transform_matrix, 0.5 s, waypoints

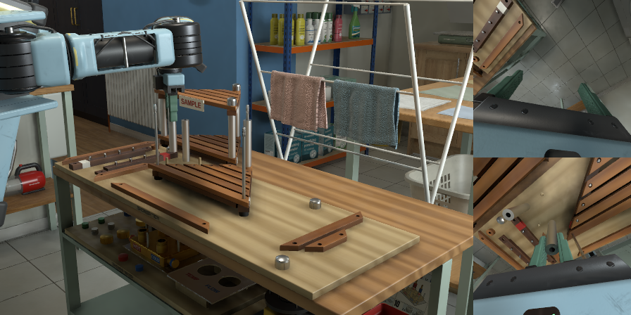R 555 -94 172, 0 0 -100, -45 -89 0, 20. L 409 368 273, 0 0 -100, -50 87 0, 110. Base. Camera -451 -1232 510, 71 64 -29, 67 -75 0
right matrix: 0.893 -0.450 -0.001 0.555 -0.450 -0.893 0.005 -0.094 -0.003 -0.004 -1.000 0.172; gripper: 0.020
left matrix: -0.866 -0.501 0.002 0.409 -0.501 0.866 0.005 0.368 -0.004 0.003 -1.000 0.273; gripper: 0.110
base: 0.000 0.000 0.000

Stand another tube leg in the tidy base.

right matrix: 0.686 -0.728 -0.008 0.494 -0.728 -0.686 0.005 -0.271 -0.009 0.002 -1.000 0.264; gripper: 0.000
left matrix: -0.866 -0.501 0.002 0.409 -0.501 0.866 0.006 0.368 -0.005 0.004 -1.000 0.273
